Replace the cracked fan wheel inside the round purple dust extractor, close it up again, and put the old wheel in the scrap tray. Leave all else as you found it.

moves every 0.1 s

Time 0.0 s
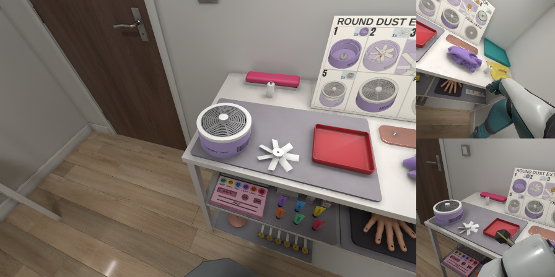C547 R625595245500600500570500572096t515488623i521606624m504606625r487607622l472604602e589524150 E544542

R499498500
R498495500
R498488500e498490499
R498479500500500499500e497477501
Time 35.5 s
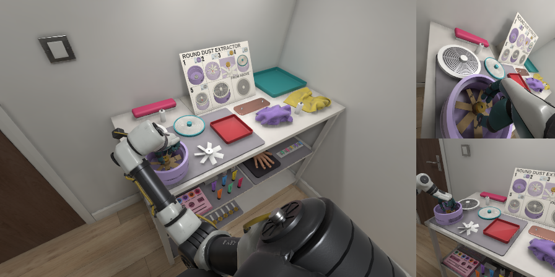C544 R461641366500600500520500598031t515524624i524570625m507570625r490540566l479539560e498631285 E453542

R500507499500499500500t500505500i500495500m500495500
R500501499500498500500t500501500i500499500m499500500
R500499499500497500500t501507499i499497499m500497499r500500499l500500499
Rt500504500i500495500m500496500r501500500l501500500
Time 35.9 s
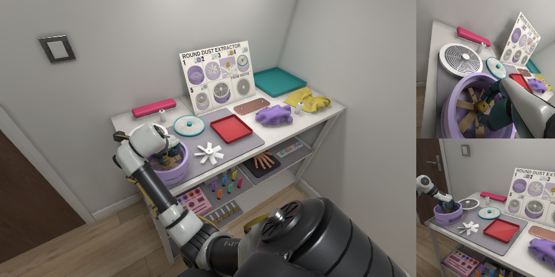C544 R461643366500600499517501599024t515528624i523567625m506567624r490540566l478539559e499631285 E453542

Rt500503500i500496500m500496500
Rt500497501m500497501r500500501
Rt500502500m500499500
Rt501509498i499496499m500497499r499500498l500500498
Rt502517495i499493498m500494497r500500497
Rt502518494i499492497m499493496l500500497
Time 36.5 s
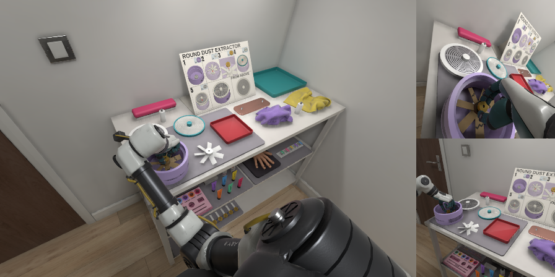C544 R461643366500600499517501599019t515530624i524564625m506564625r490540564l479539558e499631285 E453542

R500498499501496500500t502518495i499491498m499491497r500500497l501500497
R500498499501488500500r500500497
R500498499500480500500t502517495i498491498m500492498l501501498
R500498499500474500500t501514496i499492498m500494498r500500497l500500498
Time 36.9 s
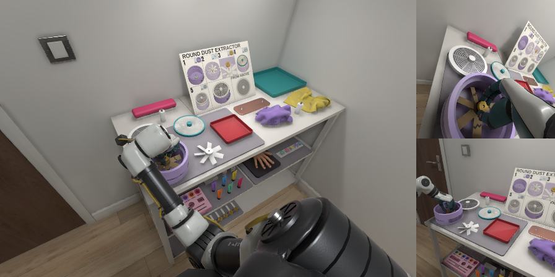C544 R461643366500600500499500600018t517531624i523564626m506562625r490540561l479540555e502632285 E453542

R500498499500471500500t500511497i499493498m501496499l500500498
R500498499500469500500t498512496i499492497m501496498r500501497l500500498
R499498499500468500500t497514495i498491497l500501498
R499498499500466500500t497515495i498490497m500495498r500501498
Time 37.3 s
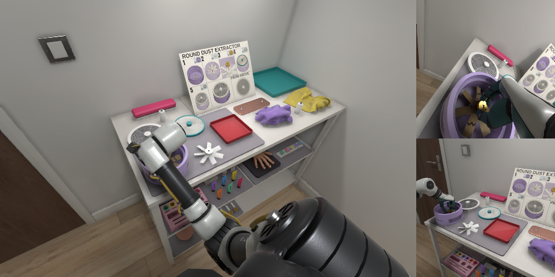C544 R461643366501600500459501591017t519531624i524564625m506561624r490541558l479540552e513633289 E453542

R499498498500462501500t495516495m500495498l500501499
R499498498500457501500r499501499l500501499
R499498498500454501500t494516495
R499498499500452500500
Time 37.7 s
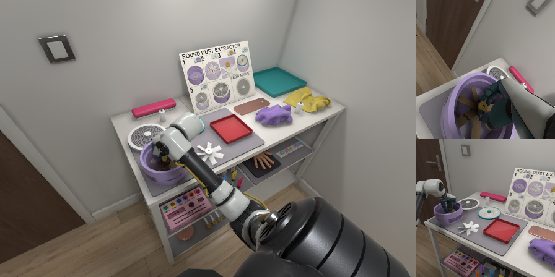C544 R461643366501600501416500554017t514531624i524563625m505562625r490542557l478541551e529629300 E453542

R500498499499452500500t499516495r500501499
R500498500499452500500
R500498500499453501500
R499498500499453501500
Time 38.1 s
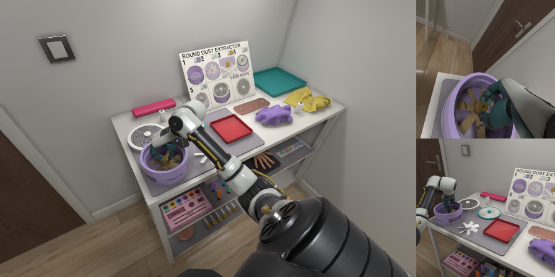C544 R461643366500600501400500493017t513531624i524562625m505563625r490542556l478541551e534620312 E453542

R499498499500456501500
R499498499500463500500
R499498499500476500500t501508498i499496499m500497499
R499498499499491500500t499500500i500499500m500499500
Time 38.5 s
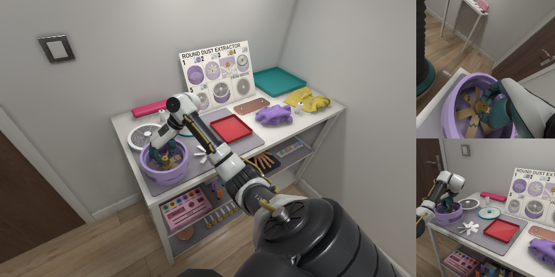C544 R461643366499600501412500452018t514530624i524563625m505562625r490542556l478541551e525615318 E453542

R500499499500514500500t499498500i500502500m500502500
R500499499500538499500t499496500i500504500m500505500
R501499498500555499500i500504500
R500499497500562500500
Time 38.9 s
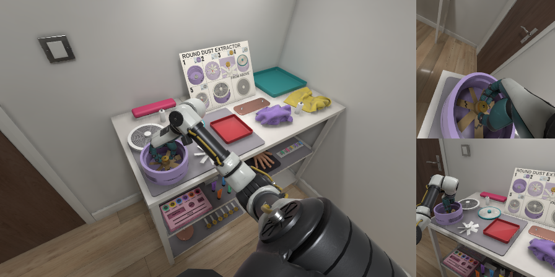C544 R461643366501600500400501501026t513526624i524567625m505567625r490542556l478541551e533619314 E453542

R500499498500561501500t501499500r500498503l501498502
R499498498500559501500m501501500r500498506l500498505
R499498499500556500500t501499500r500500505l501498505
R499499498500556499500t501499500i500501500r500500503l500500503
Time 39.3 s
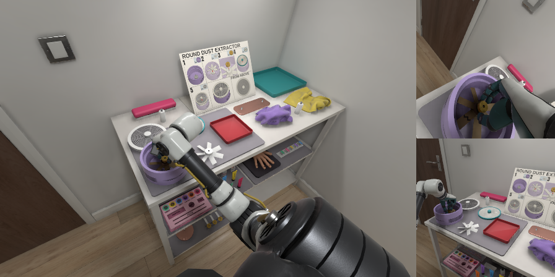C544 R461643366499600499429500570027t514526624i524568626m506568625r490541561l479539556e529629300 E453542

R499499498501555499500r500500502l500500502
R500499498500558499500r500500502l500500502
R500499498500559499500t501505500i500494500m500496500r500500504l500500503
R499499498500550498500
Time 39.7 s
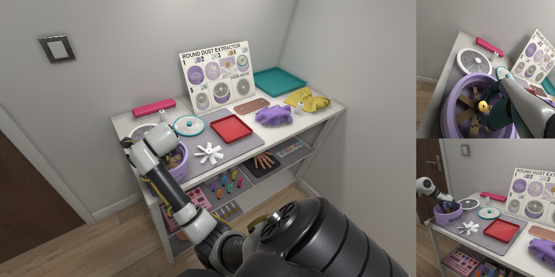C544 R461643366499600500497500600024t515527624i524566626m506566625r490541565l478539559e507633287 E453542

R499499498500535498500t500505500i500494500m500496500
R500499499500518498500t500504500i499499499m500501500
Rt500503499i499497499m500498499
Rt501510497i499494498m500495498r500500498l501500498
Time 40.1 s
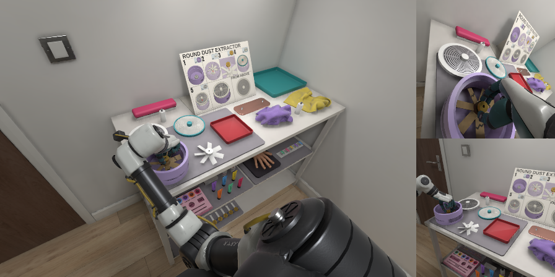C544 R461643366500600500520500598020t515530624i524564625m506565625r490541566l478539559e499631285 E453542

R500498498t501512496i499492498m500494498r500500497
Rt501510497i499493498l501501497
R500498498500498500500t501511497i498493498r500500497
R500498498500495500500r500500497l501500498
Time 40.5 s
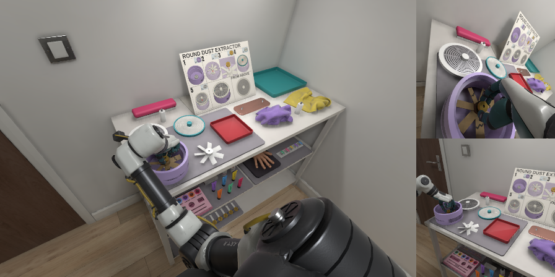C544 R461643366501600500518500598018t515531624i524563625m507564625r490541562l479540556e498631285 E453542

R500498498500484500500t501512497i498492498l500500498
R501498499500467500500t501513496m499494498r500500497l500500498
R501498499500452501500t501514495i499490497m499493497l500500498
R501498499500446501500t501516495r500501497l500501498
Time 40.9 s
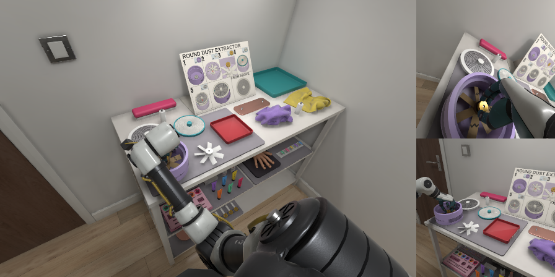C544 R461643367501600500472501596018t516531624i524563625m506564624r490540559l479540554e508633287 E453542

R501498499500444500500l500501498
R500498499500444500500r500501498l500501498
R500498499500445501500
R500498499500444501500r499501498l500501499
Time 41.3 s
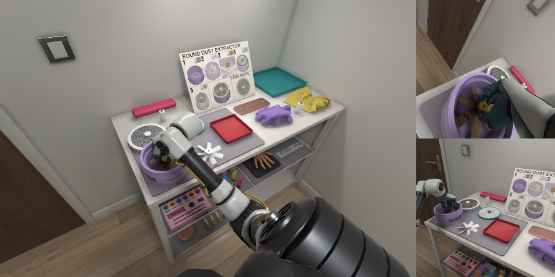C544 R461643366501600500415501552017t515531624i524562625m505564624r490541557l478541552e529629300 E453542

R500499499500442501500
R500499500499440500500
R500498500499440500500
R499498500499448501500
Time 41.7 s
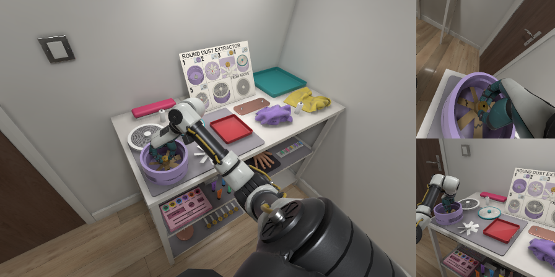C544 R461643367501600501403501476017t515531624i524562625m505564624r490542556l478542551e532619314 E453542

R499498499499461501500t501513496i498492498m500494499r500501500
R500498499499479501500t500506498i499497499m500498499
R500498499500496500500t500499500i500501500m500501500r500499500
R500499499500521500500t500498500i500503500m500503500r500499500
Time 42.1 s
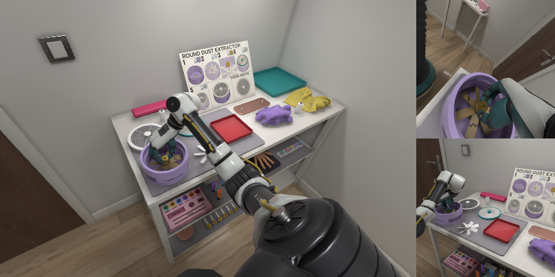C544 R461643366500600500411500455020t516530624i524564625m505564624r490542556l478542551e525615318 E453542

R500499498500544500500t500497500i500503500m500504500
R501498498500558500500m500503500
R500498497500561500500t500499500m500499500
R499498498501559501500t500499500i500502500m500499500r500500502l500499501
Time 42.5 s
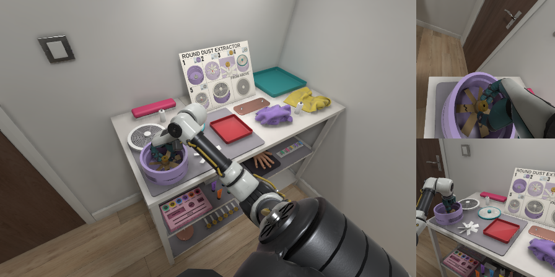C544 R461643366501600500404501527024t516527624i524566625m505567624r490542556l478542551e535622310 E453542

R498498498501557500500l500498502
R499498498501556500500
R499498498500555500500m501501501r500498503l501498503
R500499498500556499500t500499501m501502501r500497504l501498503
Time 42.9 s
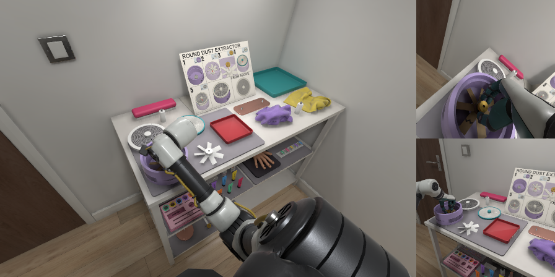C544 R461643366499600500448500585026t515527624i524568625m506567625r490540559l478539554e522632294 E453542

R499499499500558499500r500499506l501499505
R499499498500556498500t500504500i499494500m500495500r500501506l501500505
R498498498500544498500t500506500m500495500r500501504
R499498498500528498500i500494500m500495500
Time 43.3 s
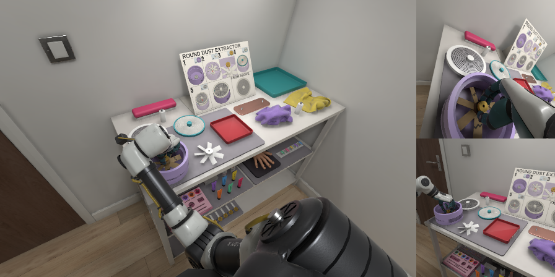C544 R461643366500600500511500599021t515529625i524564626m506565626r490540566l479539559e502632285 E453542

R500498498500510499500t500501500i500498500m500499500
R500498498500492499500t501507498i499496499m500495498r500500499l500500499
R500499498500471499500t501513496i498494498m500493497r500500497l500500497
R501499499500455500500t501514495i499492497m500492496l501500497
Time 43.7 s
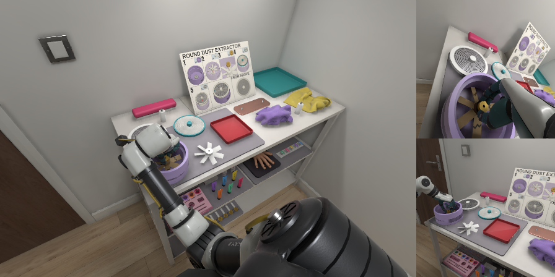C544 R461643366501600500494500600018t516531624i523563626m507564625r490540564l479539558e502632285 E453542

R501498499500446500500t500512496m500493497r500500497
R501498499500443500500t500514495m499493497r500500497l501501497
R500498499500443500500t500516495i498492497m499492497
R500498499500445501500t500517495r500500497
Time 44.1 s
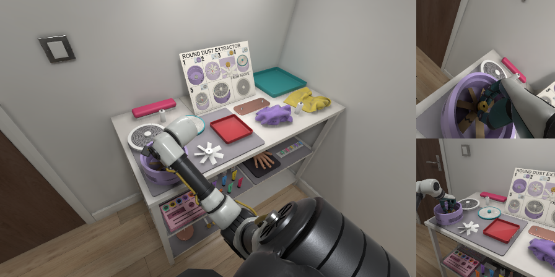C544 R461643366501600500428501569018t516531624i524563625m506563625r490540561l479540555e523631295 E453542

R500498499500444501500r500501497l500500498
R500498499499442501500l500500498
R500498500499440500500
R500498500499439500500r500501498l500501498
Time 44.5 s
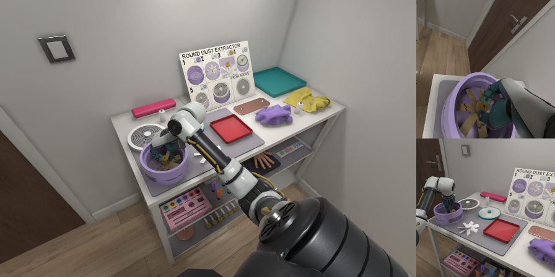C544 R461643366501600501400501500018t516531624i523563625m506563625r490541558l479540553e534621311 E453542

R500498500500446501500
R499498499499457501500t500516495i499492498
R499498499499475501500t500508498i500496499m500496499
R499498499499492500500t500499500i500501500m500501500r500500501l500499501
